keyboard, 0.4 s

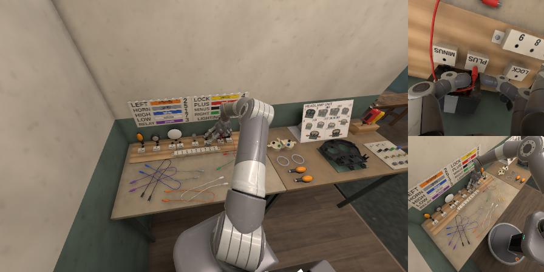R 128 819 807, -5 99 13, -93 0 -37, 17, tips 0 -21 158, 30 122 159, 0 19 160, -30 124 157. Base. Camera 891, 0 71 71, 100 0 0

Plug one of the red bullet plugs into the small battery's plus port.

> x10 thumb 0 4 0 middle 0 -5 0
